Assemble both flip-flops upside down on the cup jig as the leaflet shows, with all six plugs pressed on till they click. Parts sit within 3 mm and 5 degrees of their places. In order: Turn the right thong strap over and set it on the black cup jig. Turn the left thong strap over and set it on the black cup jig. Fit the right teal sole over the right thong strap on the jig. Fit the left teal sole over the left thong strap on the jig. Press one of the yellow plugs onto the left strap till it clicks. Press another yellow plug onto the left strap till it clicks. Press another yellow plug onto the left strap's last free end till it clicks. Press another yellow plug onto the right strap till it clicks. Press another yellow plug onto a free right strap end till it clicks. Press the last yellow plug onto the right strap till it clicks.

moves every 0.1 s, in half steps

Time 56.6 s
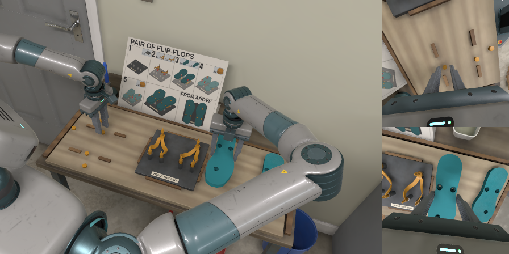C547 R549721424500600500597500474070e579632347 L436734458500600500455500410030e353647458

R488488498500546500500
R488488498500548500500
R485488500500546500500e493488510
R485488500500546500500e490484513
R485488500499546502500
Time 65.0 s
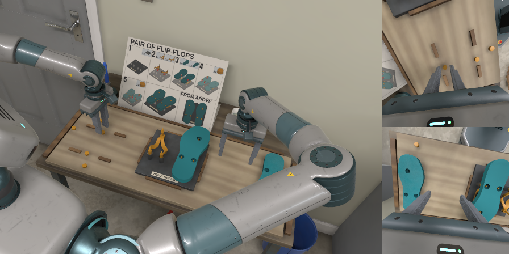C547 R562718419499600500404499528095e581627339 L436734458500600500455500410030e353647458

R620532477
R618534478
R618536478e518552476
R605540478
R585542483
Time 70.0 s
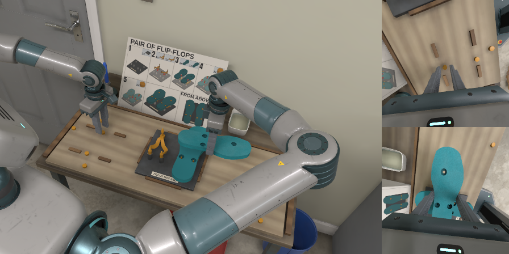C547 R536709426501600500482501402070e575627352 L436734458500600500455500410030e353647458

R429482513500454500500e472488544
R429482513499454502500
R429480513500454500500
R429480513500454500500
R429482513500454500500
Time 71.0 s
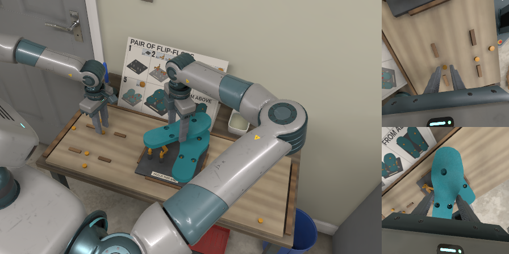C547 R506703433501600500551500414070e562623369 L436734458500600500455500410030e353647458

R449504509500454500500e472510537
R454512507500454500500e475516534
R460518506500454500500e478518531
R465526506500454500500
R472534504500454500500
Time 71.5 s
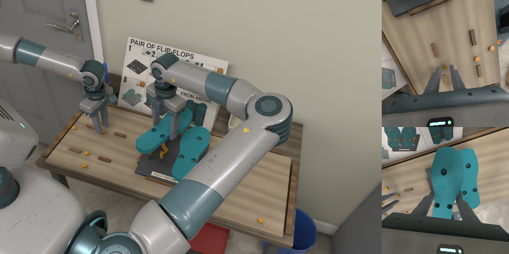C547 R496706435501600500578499437070e556626376 L436734458500600500455500410030e353647458

R476542503500454500500
R483548501502454501500
R489548501499460502500
R494542498500468500500
R497526497500480500500
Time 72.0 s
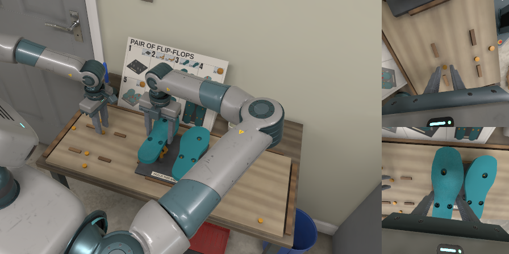C547 R492716435500600500594500465070e555633380 L436734458500600500455500410030e353647458

R499512497
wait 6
R501498496
hold
hold
hold
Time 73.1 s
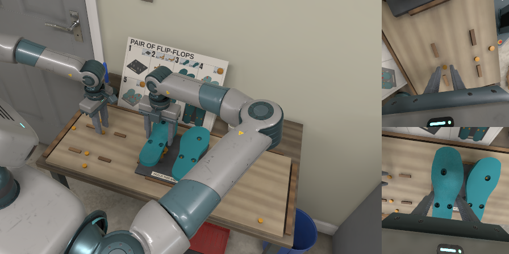C547 R492718435500600500595500469070e555635380 L436734458500600500455500410030e353647458

R501506496502498501500 L501510498
R499514496 L500520500
R500520494 L500526500
R499516496500500500508 L502522501
R501510498 L501514498
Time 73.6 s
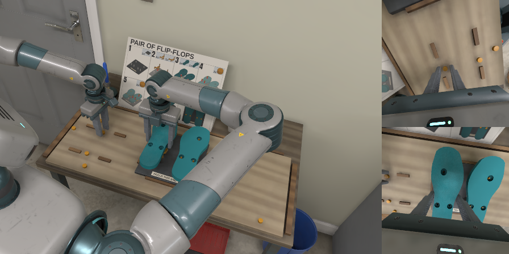C547 R492721435500600501595500469078e556637380 L436738458500600500455500410030e353649459

L501506498
hold
L500498500500500500470
R499500497
R499502497 L501498498
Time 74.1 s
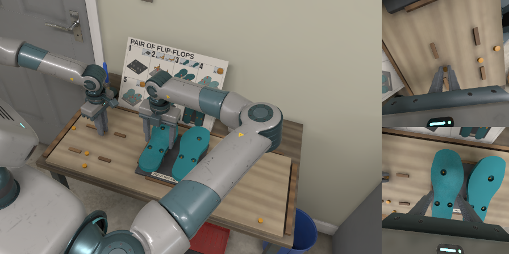C547 R492722435500600501595500469078e556637381 L436739459500600500455500411014e353650459

R499504497502500501503
R501504498
R501504498
R501504498500500500500 L501496498
R501504498 L501484498
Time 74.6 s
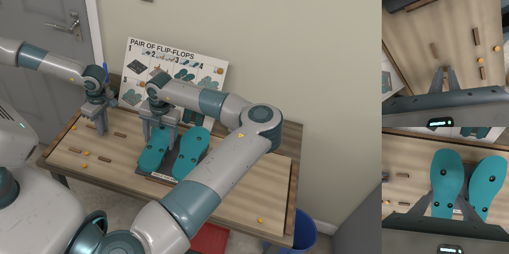C547 R492723435500600501595500469081e556638381 L436739459500600500455500410015e353650459

R501504498500500500511e497500503 L501470498
R501504496 L499458497
R501502496 L499458497
L499470497
R501500498
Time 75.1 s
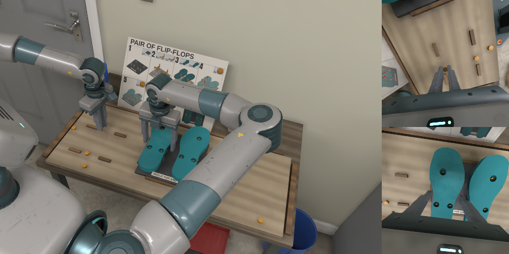C547 R492724435500600501595500469092e556638381 L436732459500600500455500410015e352646458

L501494498
hold
hold
R501472496
R509446490 L504494495
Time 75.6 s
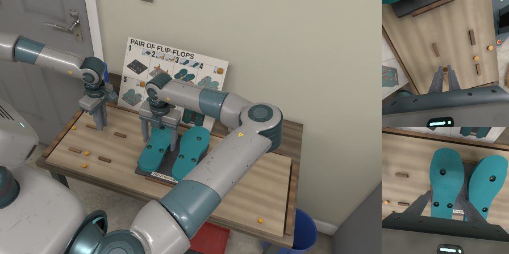C547 R492722435500600501595500469092e556637381 L436731459500600500455500410015e352646458

R536434471 L519480485
R569446448500500500460 L542462471e544476505
R595470429499500502460 L571452455e573470508
R609492421497500501460 L592452441e598468508
R610508417498500499476 L602456433e611474505
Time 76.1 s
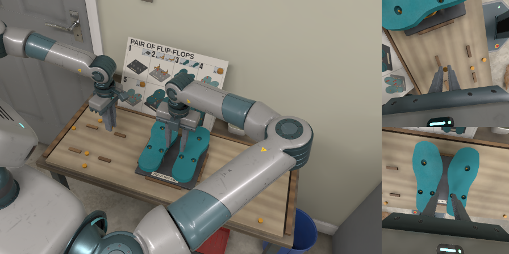C547 R509714423499600501595501469030e568633366 L448724451500600500455500411015e363641459

R607514418498500499500 L605460432e617478501
R607514420 L607462433e619478495
R607516420 L607464431e621480489
R607516420 L607466431e620480483
R607516420 L605470432
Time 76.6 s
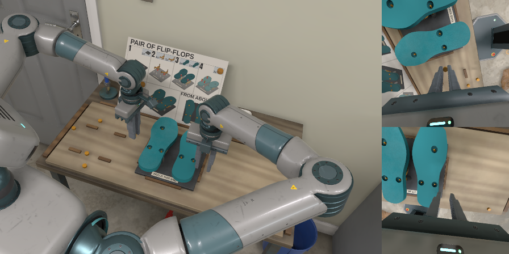C547 R533718406499600501595501469029e583637341 L472716437499600500455500410015e389635458

R607514420e536522384 L590484440
R607516420e531522382 L569498452
R604514421e524522384 L541504471
R604514421e516524388
R604516421
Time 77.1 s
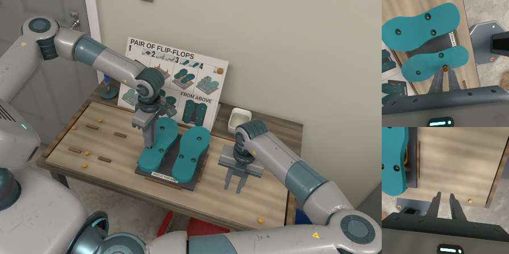C547 R557721389499600501595501469029e590642313 L484715429500600500455500410015e404635455

R604518421
R604528423
R598538428
R577552442
R550556461
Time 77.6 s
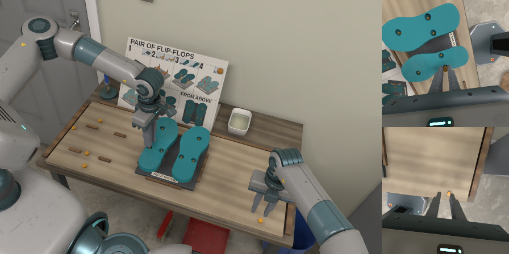C547 R578730374499600501595501469029e590649291 L484715429500600500455500411015e404635455

R523542480499500497500
hold
hold
hold
hold
hold
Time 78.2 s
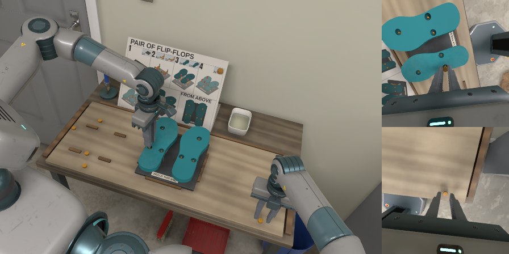C547 R580734373500600500595500469029e590651289 L484715429500600500455500410015e404635455

hold
R496496501 L496498501
hold
R496496501
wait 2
R498508499 L499512497
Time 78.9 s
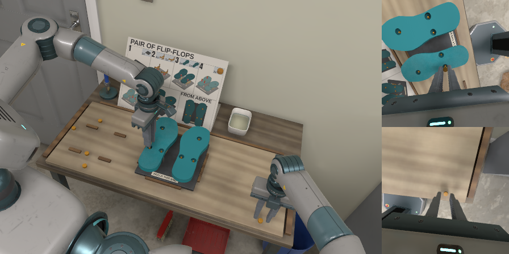C547 R580734373500600500595500469029e590651290 L484715429500600500455500410015e404635455

R499520497 L499524497
R499526497 L499530497
R498524499 L499526497
R498514499e501498511 L498516499
hold
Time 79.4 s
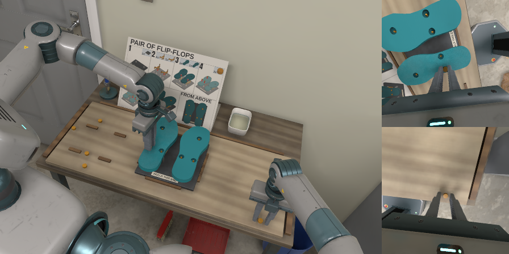C547 R580739373500600500595500469029e590652290 L484721429500600500455500410015e405638455

hold
R496498499500500500471 L496500499500500500510
hold
L498498499
hold
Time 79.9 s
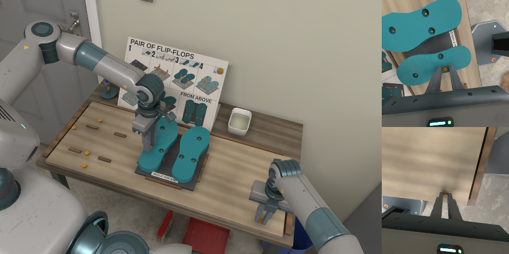C547 R580739373500600500595500469015e590652291 L484721429500600500455500410025e405638456

hold
L496490499
L496484499
L496484499
R499494497 L498490499500500500482
R498482499
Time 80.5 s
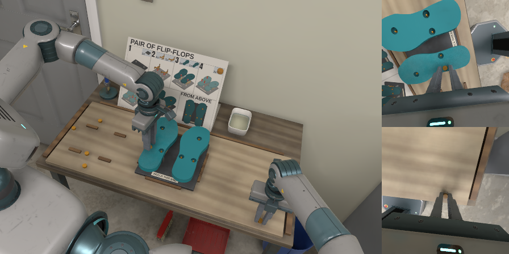C547 R580739373500600500595500469015e590652291 L484719429500600500455500411007e404637455

R498468499 L498500499
R498458499 L498506499
R498458499 L496512499
R498470499 L496518499
R498484499 L499518497
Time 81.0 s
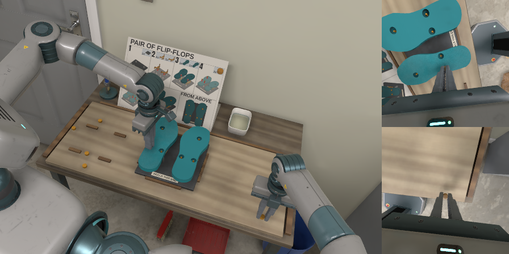C547 R580732373500600500595500469015e590650289 L484721429500600500455500411003e405638456

L498514499
hold
hold
hold
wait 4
R479484512 L496486499500498500500
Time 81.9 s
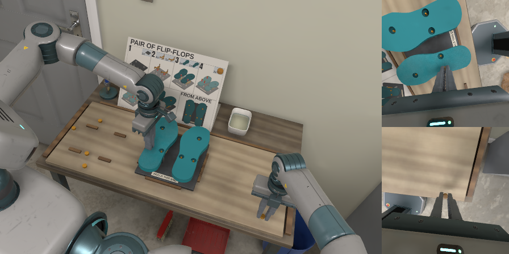C547 R580731373500600500595500469015e590650290 L484721429500600500455500410003e405639456

R458470527 L488462498500494500500
R427460546 L454452500500484500500
R405462556e504470583 L415460503501474498526
R392468563e501468599 L386490504501468498500e400482517
R391474567e496466606 L377514506500468500500
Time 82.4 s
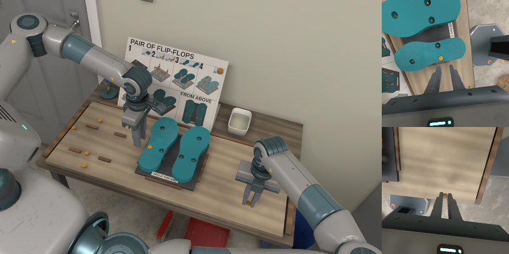C547 R565725383500600500595500469015e591646302 L473715430500600500468501405029e393634457

R391478567 L375532503500470500500
R393480567 L375540503499472502500
R391478567 L375542503499474502500
R389478566 L375542503497472501500
R389478566e467472620 L377544504500470500500e382528497
